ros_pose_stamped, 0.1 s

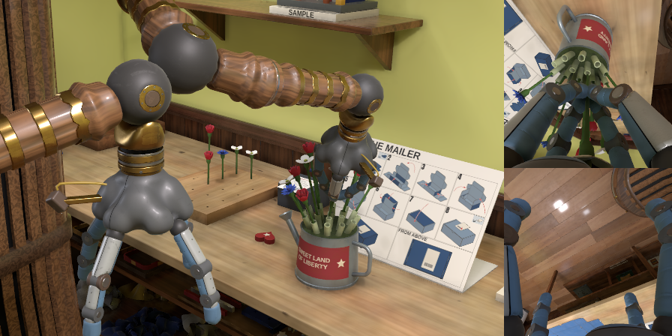R 497 -234 327, 0 0 -100, 0 100 0, 195, tips 0 -110 179, 109 0 179, 0 109 179, -109 0 179. L 503 439 249, -28 35 -89, 14 -91 -40, 0, tips 0 9 179, 10 0 178, 0 -10 179, -10 0 179. Camera 1037 -911 816, -46 82 -34, 87 49 2
right_pose: {position: {x: 0.4968, y: -0.2345, z: 0.3268}, orientation: {x: 0.000, y: -1.000, z: 0.000, w: 0.001}}
right_gripper: {position: 0.1954}
right_thumb: {thumb_x: 0.0000, thumb_y: -0.1096, thumb_z: 0.1789}
right_index: {index_x: 0.1094, index_y: 0.0000, index_z: 0.1790}
right_middle: {middle_x: 0.0000, middle_y: 0.1094, middle_z: 0.1790}
right_ring: {ring_x: -0.1094, ring_y: 0.0000, ring_z: 0.1790}
left_pose: {position: {x: 0.5031, y: 0.4392, z: 0.2488}, orientation: {x: -0.968, y: -0.096, z: 0.128, w: 0.192}}
left_gripper: {position: 0.0000}
left_thumb: {thumb_x: 0.0000, thumb_y: 0.0089, thumb_z: 0.1790}
left_index: {index_x: 0.0105, index_y: 0.0001, index_z: 0.1785}
left_middle: {middle_x: 0.0001, middle_y: -0.0103, middle_z: 0.1788}
left_ring: {ring_x: -0.0095, ring_y: -0.0001, ring_z: 0.1789}

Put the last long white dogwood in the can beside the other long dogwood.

left_pose: {position: {x: 0.5027, y: 0.4420, z: 0.2415}, orientation: {x: -0.968, y: -0.096, z: 0.128, w: 0.192}}
left_thumb: {thumb_x: 0.0000, thumb_y: 0.0006, thumb_z: 0.1742}
left_index: {index_x: -0.0014, index_y: -0.0001, index_z: 0.1719}
left_middle: {middle_x: 0.0004, middle_y: 0.0017, middle_z: 0.1718}
left_ring: {ring_x: 0.0025, ring_y: 0.0006, ring_z: 0.1719}
